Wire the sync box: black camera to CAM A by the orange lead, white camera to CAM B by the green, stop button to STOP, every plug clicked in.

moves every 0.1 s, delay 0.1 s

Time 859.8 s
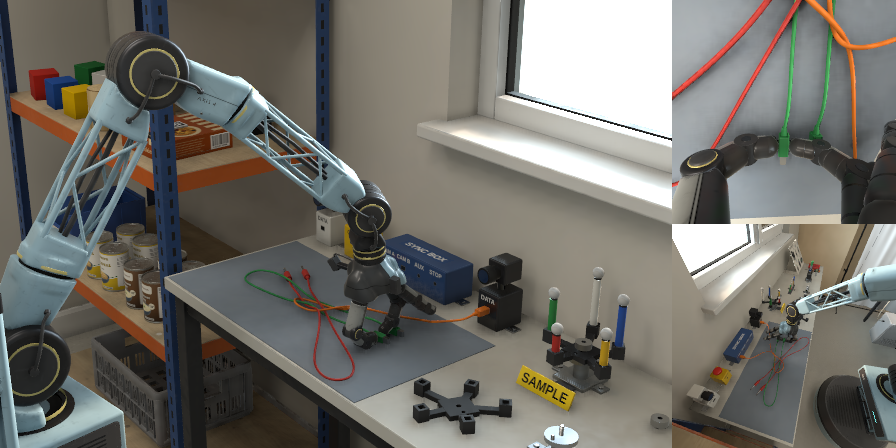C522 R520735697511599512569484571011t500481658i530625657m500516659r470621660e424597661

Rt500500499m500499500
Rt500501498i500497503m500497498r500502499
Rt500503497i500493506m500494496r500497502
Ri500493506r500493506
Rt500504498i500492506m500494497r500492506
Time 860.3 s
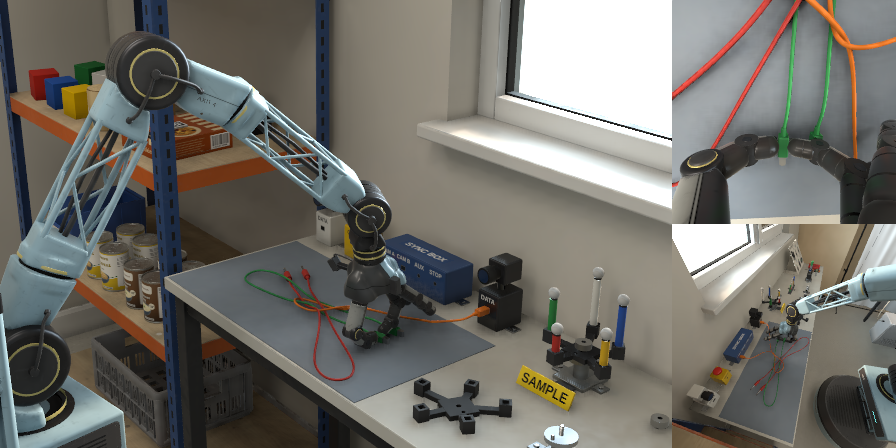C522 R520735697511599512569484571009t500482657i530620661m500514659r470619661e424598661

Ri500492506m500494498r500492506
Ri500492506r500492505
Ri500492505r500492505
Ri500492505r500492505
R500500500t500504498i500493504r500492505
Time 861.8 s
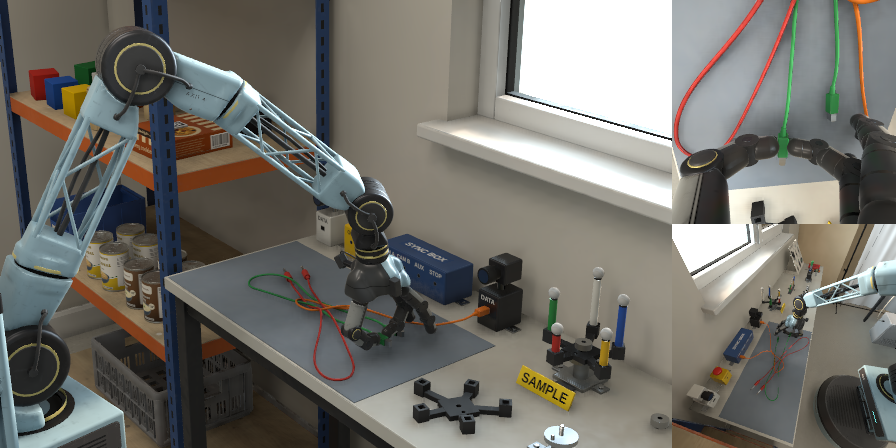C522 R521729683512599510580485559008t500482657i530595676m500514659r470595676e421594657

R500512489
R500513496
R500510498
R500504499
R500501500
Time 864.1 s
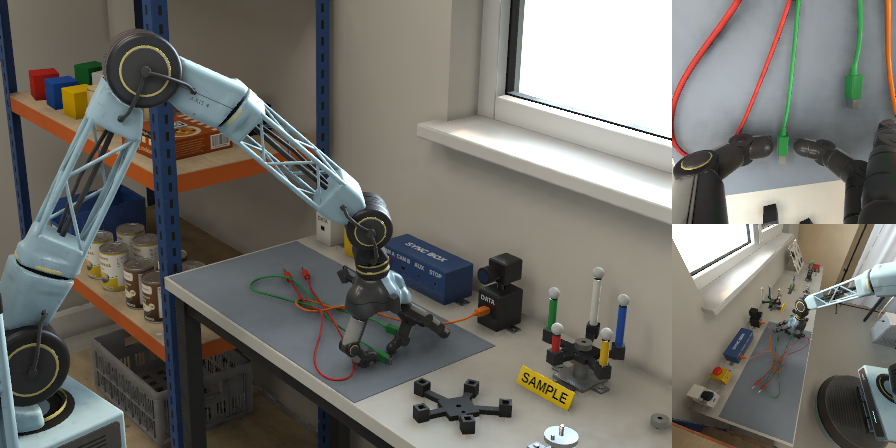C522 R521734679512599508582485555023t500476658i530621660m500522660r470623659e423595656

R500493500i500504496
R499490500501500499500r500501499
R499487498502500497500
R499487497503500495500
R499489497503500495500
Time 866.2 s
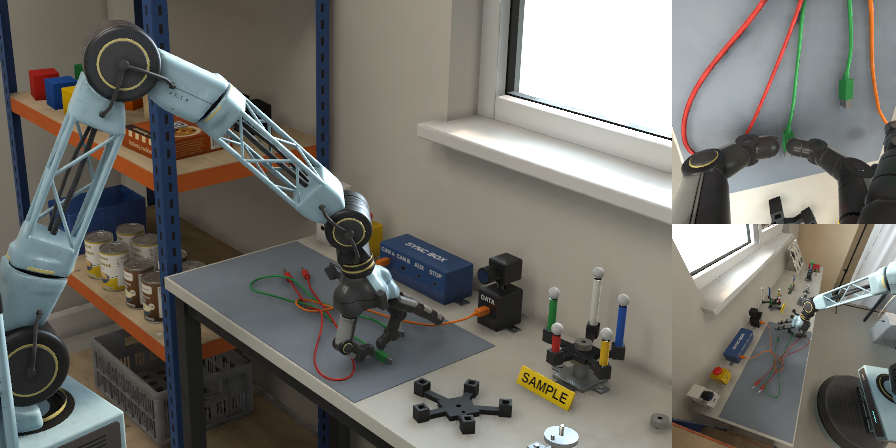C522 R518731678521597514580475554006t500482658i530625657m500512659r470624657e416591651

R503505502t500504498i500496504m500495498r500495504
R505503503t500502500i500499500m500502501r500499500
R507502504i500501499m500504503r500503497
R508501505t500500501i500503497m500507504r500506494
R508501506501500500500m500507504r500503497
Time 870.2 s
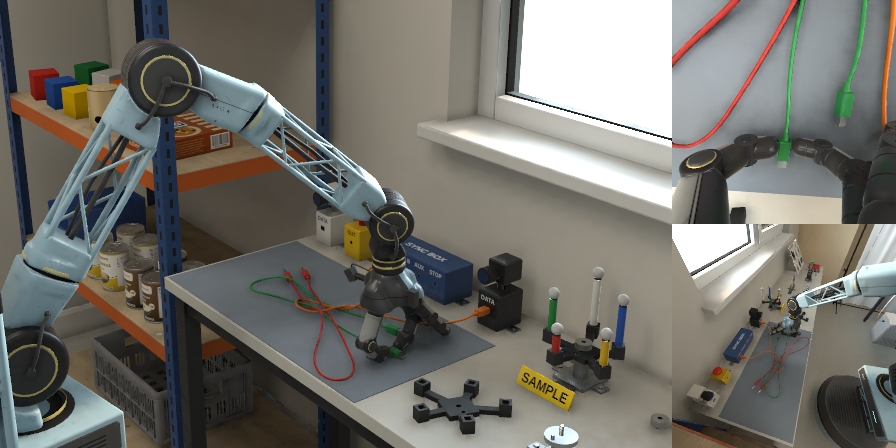C522 R526735684505600505570493571014t500481657i530625657m500519661r470619662e430600659

Rt500505499i500493506m500492496r500498501
Ri500495504m500493497r500498502
Rt500505499i500495504m500493497r500498501
Rt500505498m500492496
Rm500491496
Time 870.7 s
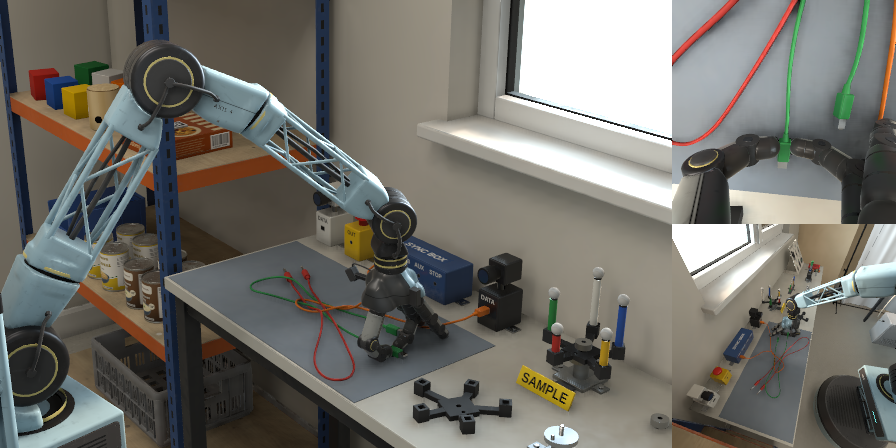C522 R526736684504600504569494572010t500483657i530618663m500517660r470614666e431601660

R499502499499500501500t500506498m500490495
Rm500489495
Rt500507497i500497502m500489494
Rm500488494r500502499
Ri500496503m500487493
Rt500508496m500486493r500501499
R499501499
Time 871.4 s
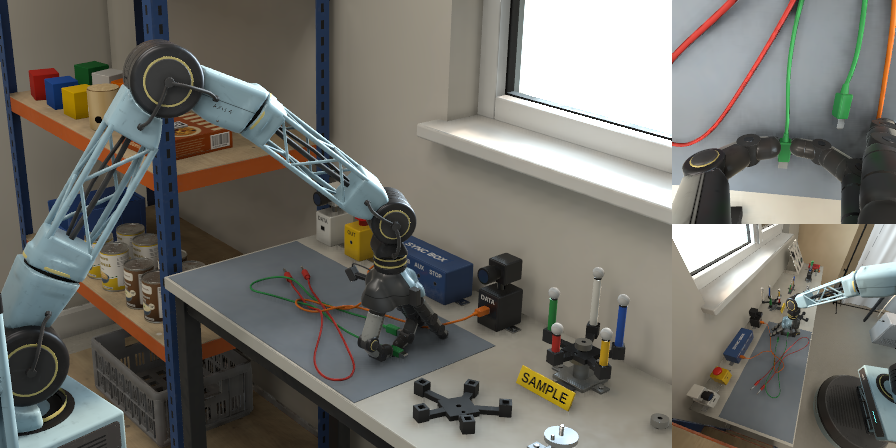C522 R526736684505600505570493572009t500484657i530616664m500517660r470612667e430600660

R499498499t500509496i500495503m500485492r500499500
R499493499
R499489499t500509495i500496503m500483491r500500499
R500484499
R500481499t500510495i500502498m500482490r500503498
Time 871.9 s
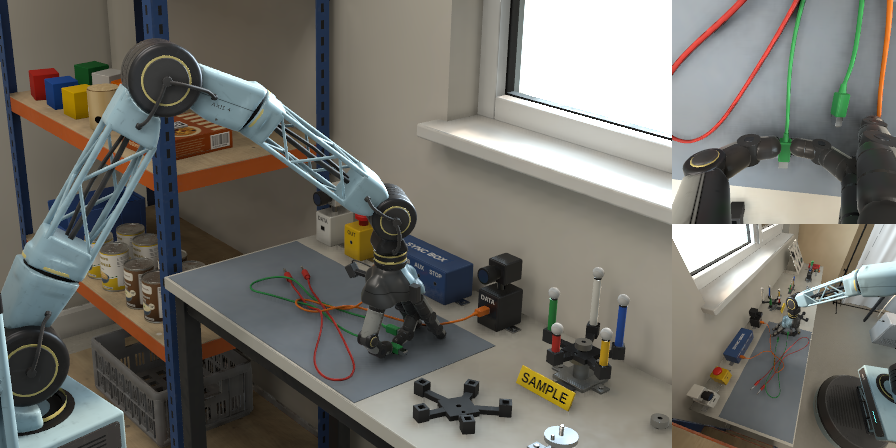C522 R526733684504600504570494572009t500484657i530607671m500517660r470606672e429600660

R501482500
R500487500
R500494500
R500498500
hold
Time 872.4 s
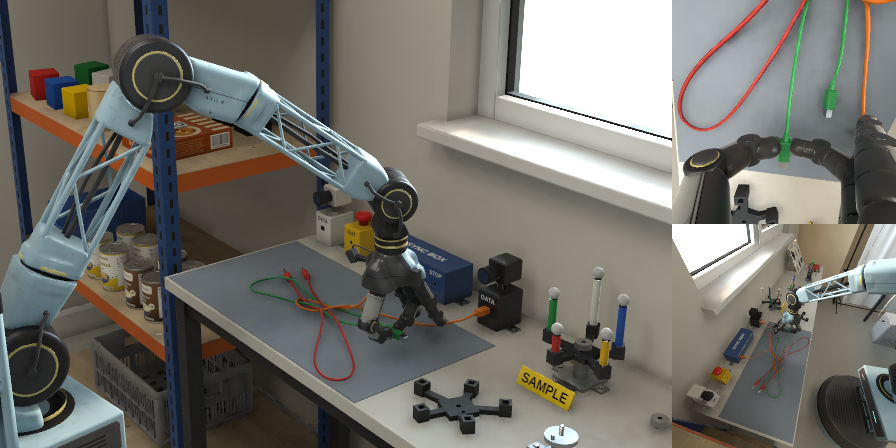C522 R526726684504600504570495572009t500484657i530603673m500517659r470605672e427598658

hold
Ri500505497r500502498
R500498500500499499500
R499494501501498498500
R498489504502495495500
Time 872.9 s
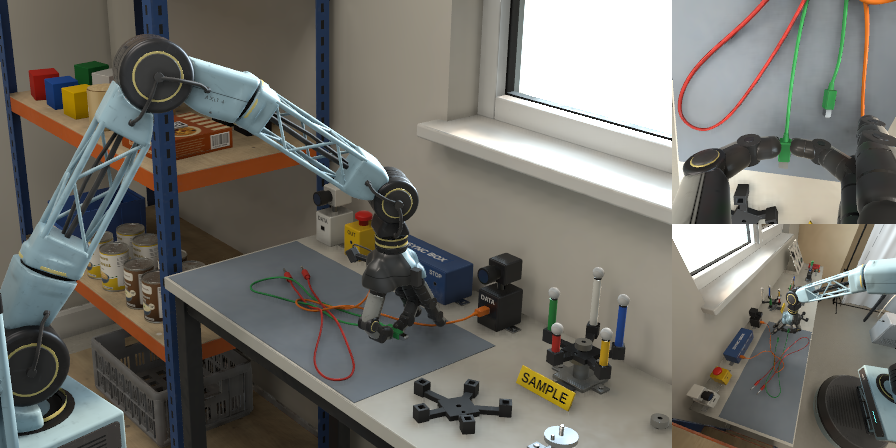C522 R526726684504600503569495572009t500484657i530605672m500517659r470603673e427598658

R497485508504492491500
R495482512505488487500
R494482516505484483500
R493485521505482481500
R492488524505480480500
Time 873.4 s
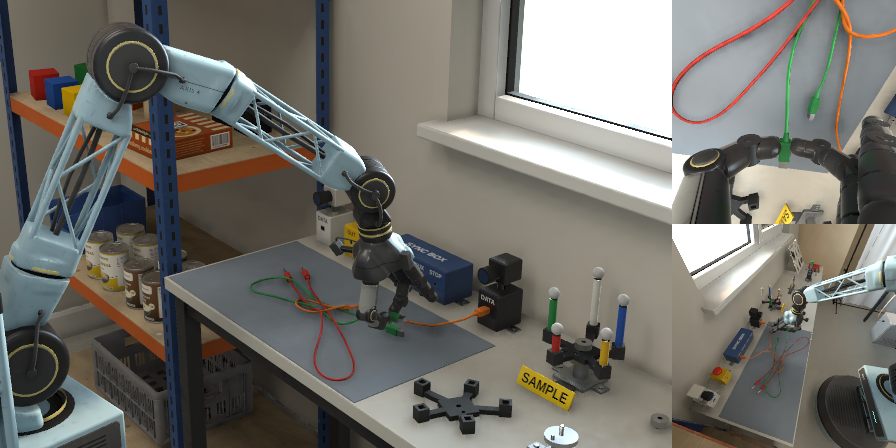C522 R525719689520597511554479581009t500484657i530607671m500517659r470601674e416592652

R492491526504479481500
R492493529502478482500
R492495533500477483500
R492497536498476485500
R493499538496475488500
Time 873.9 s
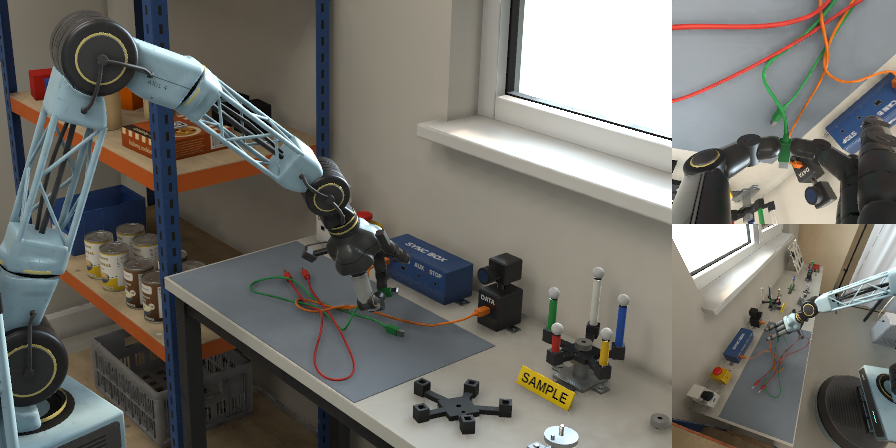C522 R521714703542587527512465593009t500484657i530608671m500517659r470601674e407587646

R494501541493475492500
R496503541490475496500
R496504542488475499500
R498506539487476503500
R499507537486477507500e526515526
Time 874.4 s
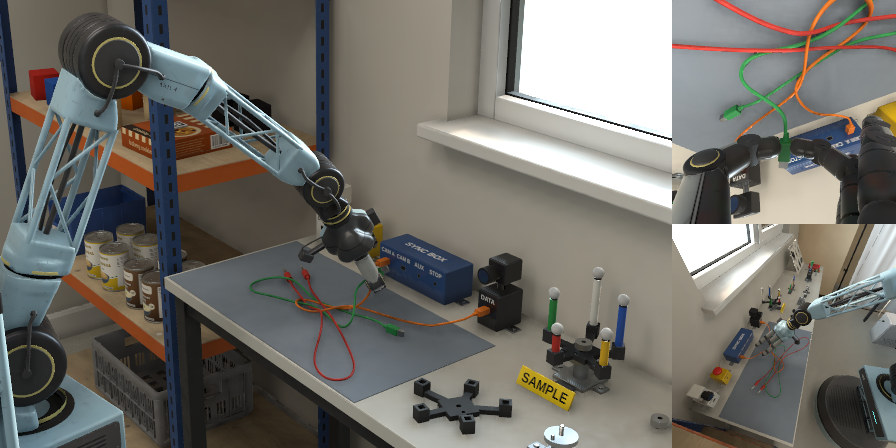C522 R518715723539586533468479592009t500484657i530608671m500517659r470601674e412589649

R501508535485479510500e532520530
R503511533484480512500
R506512529485482514500
R507514528485483515500
R508516524487486513500
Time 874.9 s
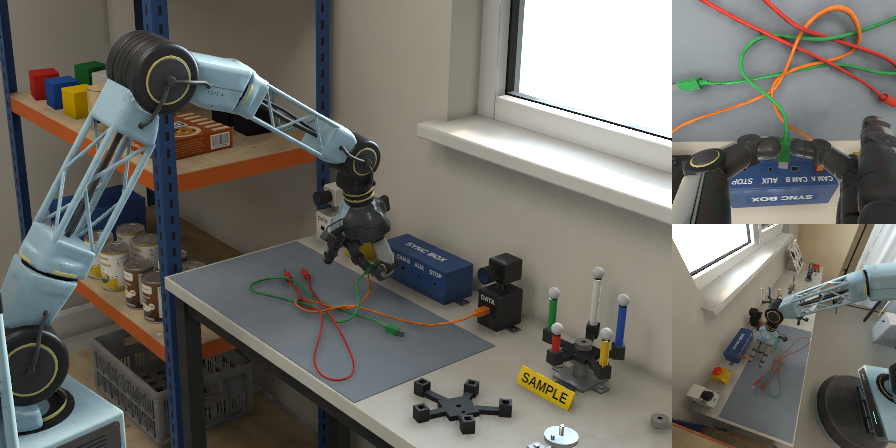C522 R518719740513597519438493578009t500484657i530608671m500517659r470601674e428600663

R508516519490489511500
R507513513494493508500
R506509508497497504500
R502505505499499501500
hold
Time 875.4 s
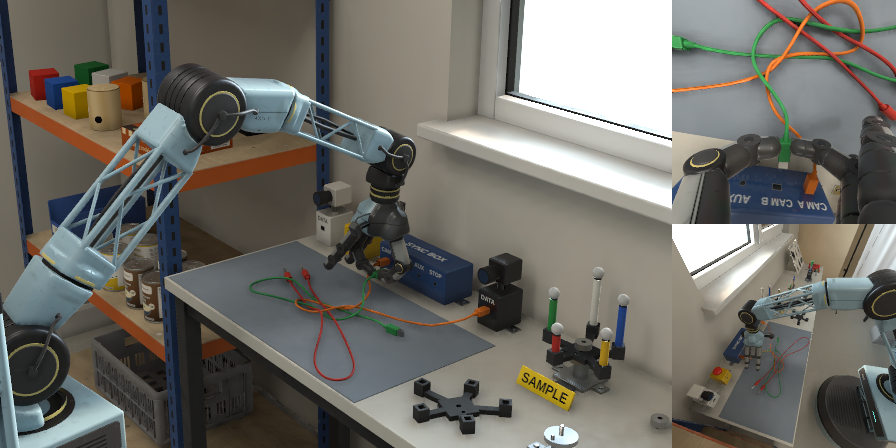C522 R522726748494600504426493567009t500484657i530608671m500517659r470601674e444616675

hold
hold
R503501502
R506502505
R510503509
R513503511500501500500
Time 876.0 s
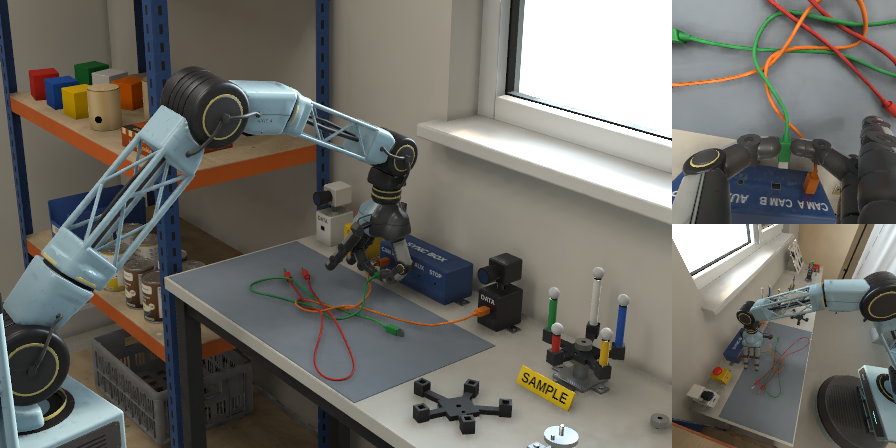C522 R523727750494600504426493567009t500484657i530608671m500517659r470601674e445617676

R513502510
R511501508
R508500506
R506500505
hold
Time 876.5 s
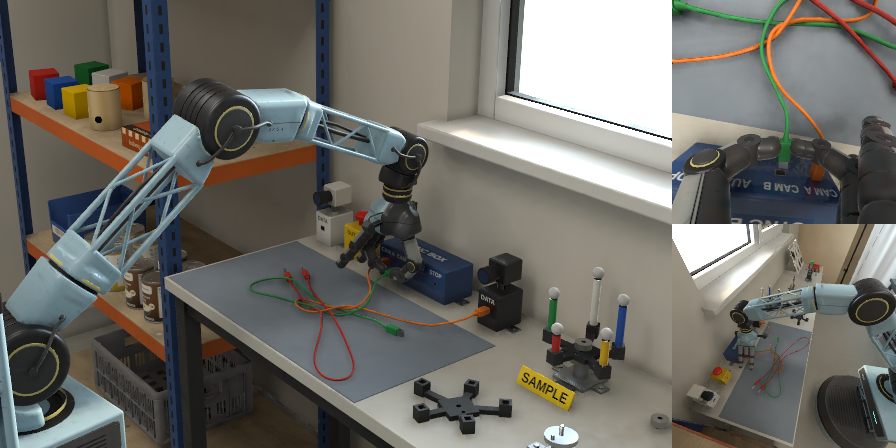C522 R528728754494600504427493568009t500484657i530608671m500517659r470601674e449623680

hold
hold
R501499500
R503499500
R504499501
R504500502
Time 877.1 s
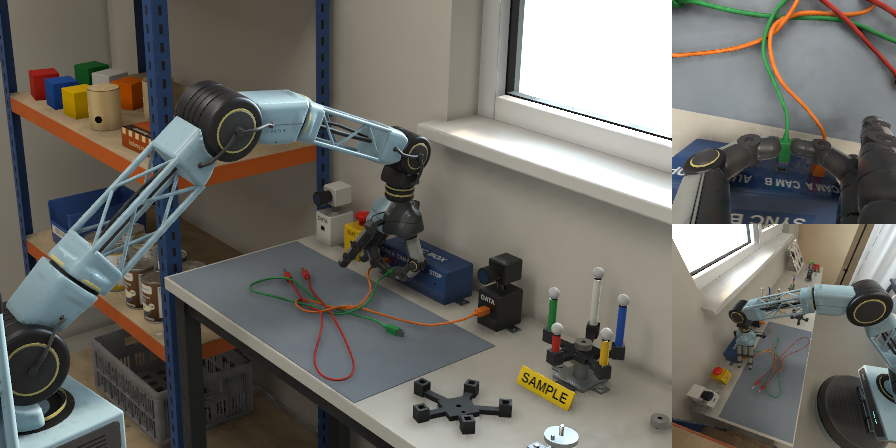C522 R529728755494600504427493568009t500484657i530608671m500517659r470601674e450624680

R503500504
R502500505
R502499505
R502500506500500500500
R502500507
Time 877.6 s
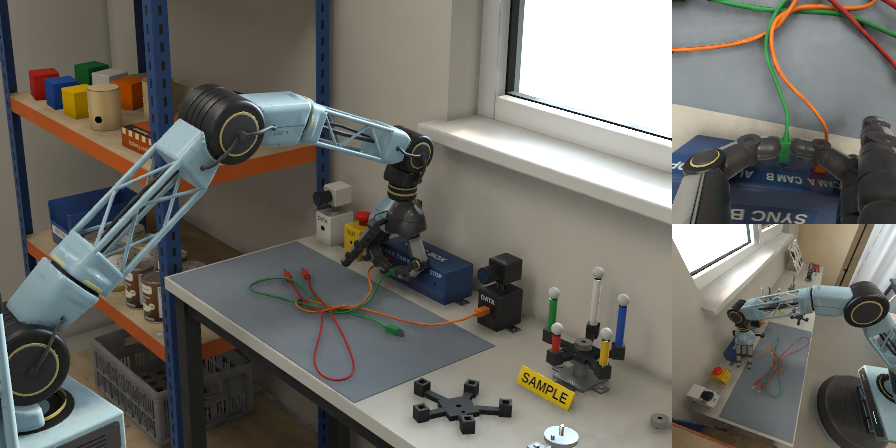C522 R531728756494600504427493568009t500484657i530608671m500517659r470601674e451625681

R502501507
hold
hold
R501500505500499500500
R501500503500498500500
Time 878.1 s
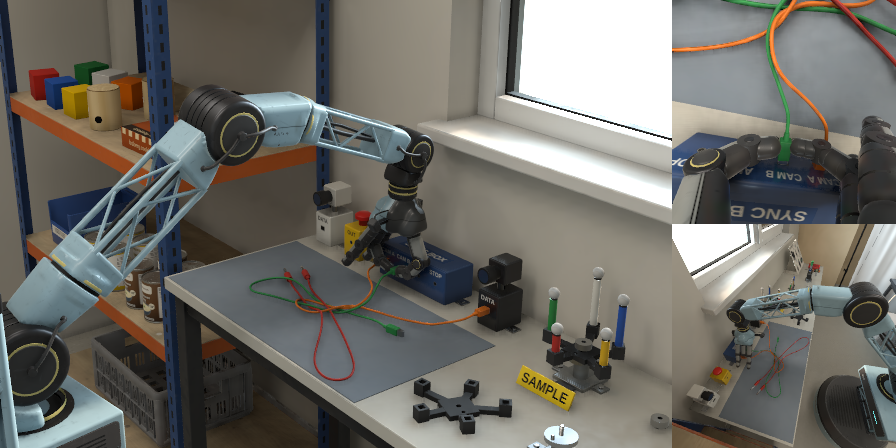C522 R531727756494600504426493567009t500484657i530608671m500517660r470601675e451626682

R501500502500497501500
R501500501500496501500
R502500502
R502500503
R503500504
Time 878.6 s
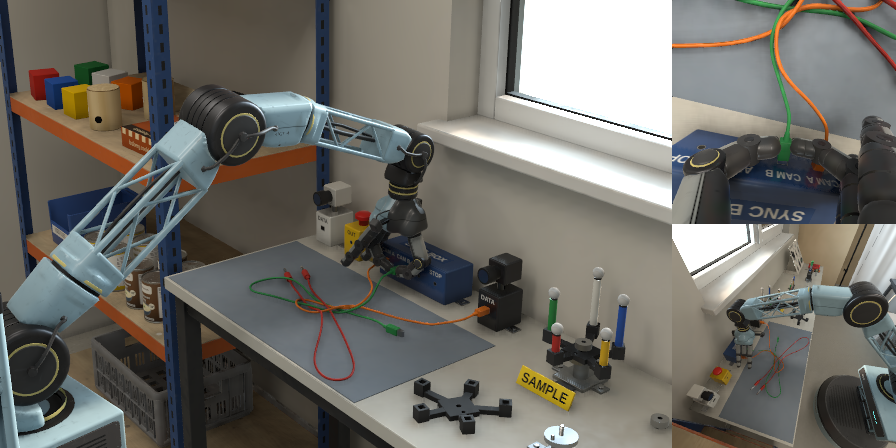C522 R531727756494600504424493565009t500484657i530608671m500517660r470601675e451626681

R504500505
hold
hold
R503500503t500508496m500486493r500506497
R502500502t500503499m500495498r500502499
R501500501t500499500m500499500r500499500
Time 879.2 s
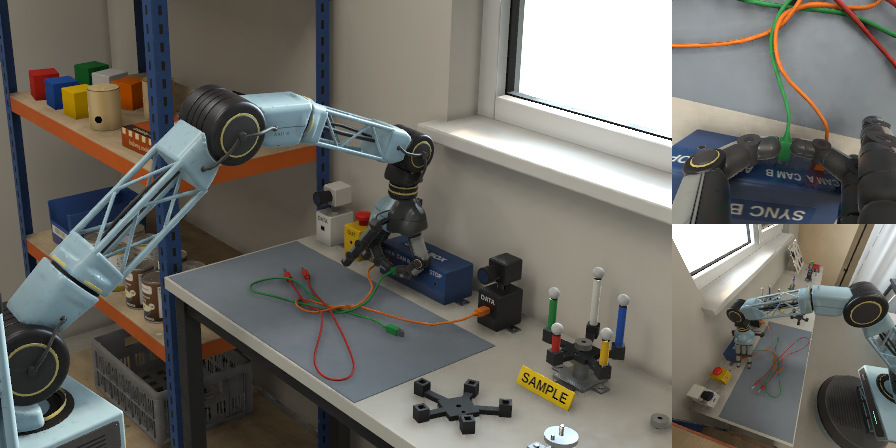C522 R531727756495600504424493565009t500484657i530608671m500517660r470604673e451626681

R500500500m500501500
R499500499499500501500t500499500r500498501
R497500498500502501500t500499499m500501499
R493500497501505501500t500495500i500503498m500502499r500505498
R491499496501506501500t500494500m500503499
